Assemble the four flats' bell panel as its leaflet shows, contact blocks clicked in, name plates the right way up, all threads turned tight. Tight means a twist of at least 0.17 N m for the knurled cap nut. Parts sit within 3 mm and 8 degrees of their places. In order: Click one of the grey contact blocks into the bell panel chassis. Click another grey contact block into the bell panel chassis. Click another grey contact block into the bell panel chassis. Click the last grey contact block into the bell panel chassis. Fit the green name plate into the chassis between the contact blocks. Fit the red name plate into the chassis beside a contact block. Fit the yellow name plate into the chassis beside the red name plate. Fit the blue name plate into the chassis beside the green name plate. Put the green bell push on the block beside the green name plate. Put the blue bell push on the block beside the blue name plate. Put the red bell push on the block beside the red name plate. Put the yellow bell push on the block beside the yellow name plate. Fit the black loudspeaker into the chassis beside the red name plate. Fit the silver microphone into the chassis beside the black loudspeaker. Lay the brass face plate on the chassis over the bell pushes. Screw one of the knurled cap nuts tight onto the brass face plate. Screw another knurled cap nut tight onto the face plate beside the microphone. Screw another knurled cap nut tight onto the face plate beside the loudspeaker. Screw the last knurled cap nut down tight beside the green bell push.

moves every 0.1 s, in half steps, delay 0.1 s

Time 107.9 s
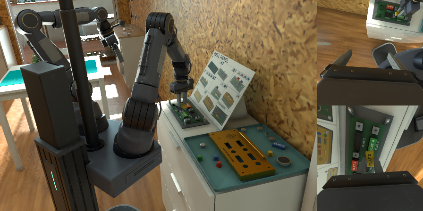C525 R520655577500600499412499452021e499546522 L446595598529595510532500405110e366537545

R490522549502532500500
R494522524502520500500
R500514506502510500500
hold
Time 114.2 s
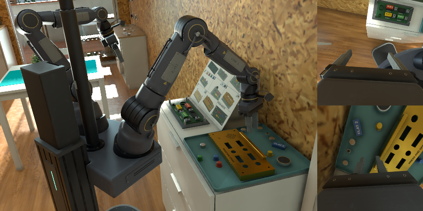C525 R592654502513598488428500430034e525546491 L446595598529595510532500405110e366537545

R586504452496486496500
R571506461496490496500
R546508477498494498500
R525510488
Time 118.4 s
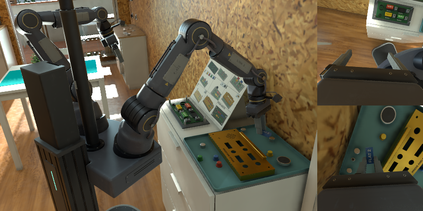C525 R594654501515598485427501432021e527548492 L446595598529595510532500405110e366537545

R394498555500518502500
R395498561500518500500
R403498565500518500500
R406498573500518500500
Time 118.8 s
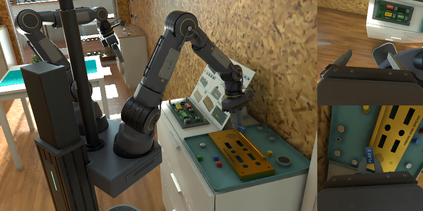C525 R573653513512598483419500442021e516541496 L446595598529595510532500405110e366537545

R414500580500518502500
R419500588500518502500
R429500595500518500500
R437498598500516500500
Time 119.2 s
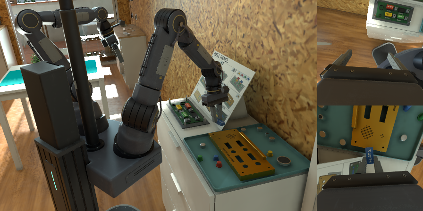C525 R555654529510598482412500453021e508540504 L446595598529595510532500405110e366537545

R445500600500516500500
R452500603502516500500
R454504607502518500500
R456508605502518500500e485536563
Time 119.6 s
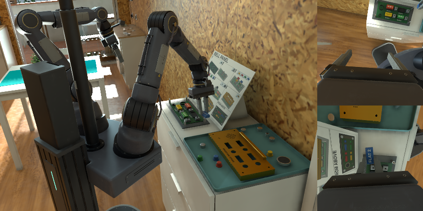C525 R544654550508598480407500464021e502544517 L446595598529595510532500405110e366537545

R461516591500516500500
R471520570502512500500
R481522543502508500500
R493520518
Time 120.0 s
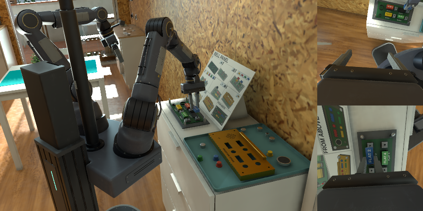C525 R536657569506598479403500475021e499551529 L446595598529595510532500405110e366537545

R500514504
R500504500
hold
hold
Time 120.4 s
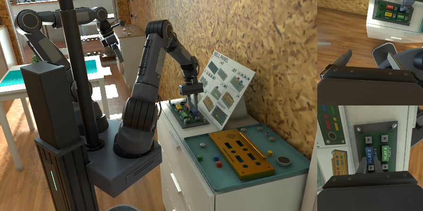C525 R535660572505598480403500476021e499553532 L446595598529595510532500405110e366537545

hold
hold
R502500496
hold
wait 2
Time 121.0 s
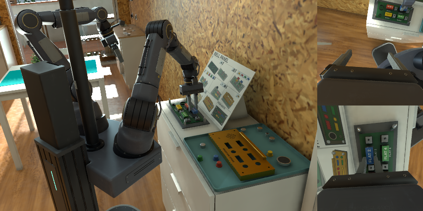C525 R535660572505598480403500476021e499553532 L446595598529595510532500405110e366537545

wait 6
R502508496497500490500
R502516494495500480500
R500516496497500482500
R500510498
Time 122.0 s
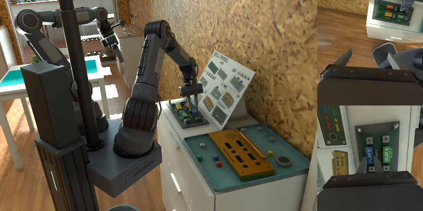C525 R535662571512597478403506476021e496554534 L446595598529595510532500405110e366537545

R500506498500500498500
R498504498
R494502502
R492500501500500502500
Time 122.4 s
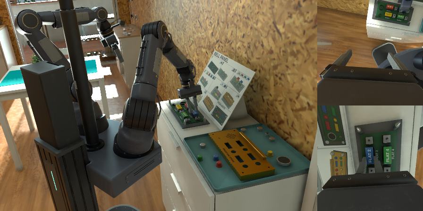C525 R535663571515596478403510476021e494555535 L446595598529595510532500405110e366537545

R494500502501500510500
R498502500505500520500
R500504498505502518500
R500504498
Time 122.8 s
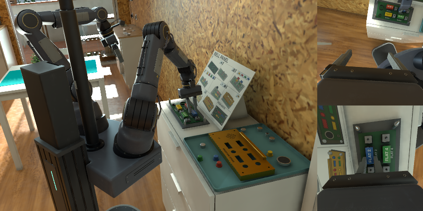C525 R535664572509597479403504476021e497555535 L446595598529595509532500405110e366537545

R500502498500500502500
hold
hold
hold
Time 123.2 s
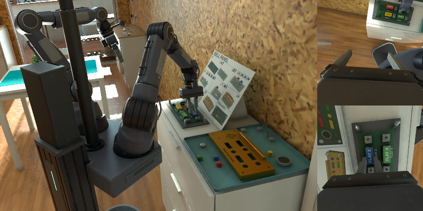C525 R535664572505598479403500476021e499556534 L446595598529595510532500405110e366537545

R500500498500500500510
R500498498500500500508
hold
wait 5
R500484496502498500500
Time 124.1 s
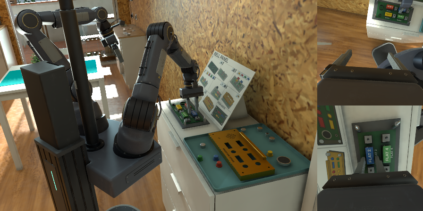C525 R535664572505598479403500476029e499556534 L446595598529595510532500405110e366537545

R499470490502492500500
R499458462502478502500
R497458430502464504500
R497464406504454506500
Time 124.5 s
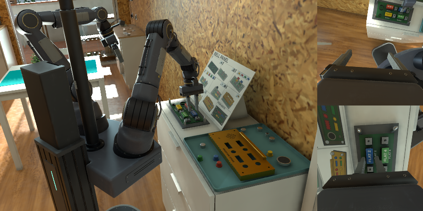C525 R535659569506598481405500470029e499551530 L446595598529595509532500405110e366537545

R496476395504450506500
R496488391504450506500
R496492391504450506500
R496496391503450508500
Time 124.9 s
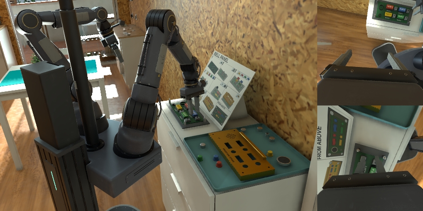C525 R534654549507599486420497439029e501540511 L446595598529595509532500405110e366537545

R496498393504452506500
R496498391502450506500
R494498393502450506500
R494500391504450506500
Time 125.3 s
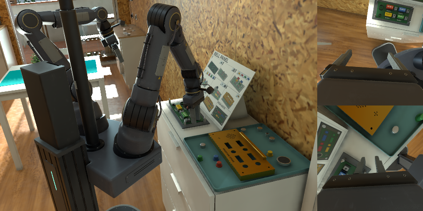C525 R533654527507599491447496415029e504535490 L446595598529595509532500405110e366537545

R494500389504450506500
R494500391502452506500
R494500393502452506500
R494502391504450506500
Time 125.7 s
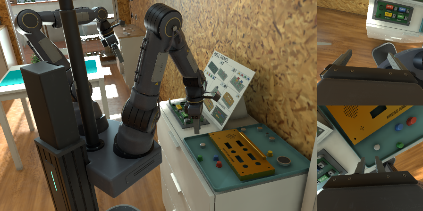C525 R532654505505600496480497402029e502534467 L446595598529595509532500405110e366537545

R495504399504452506500
R494506409502458506500
R495508427500466504500
R497510454500478502500
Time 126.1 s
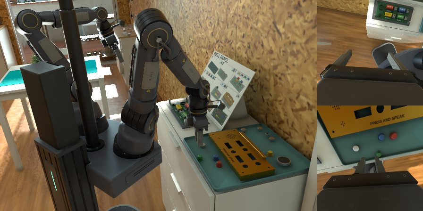C525 R531655484501600500513500401029e494536450 L446595597529595510532500405110e366537545

R500510476500488500500
R501506490
R500502496498498500500
hold
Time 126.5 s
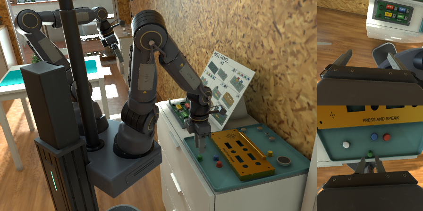C525 R531657478500600501524501403029e493536448 L446595597529595510532500405110e366537545

hold
hold
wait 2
R500500502
hold
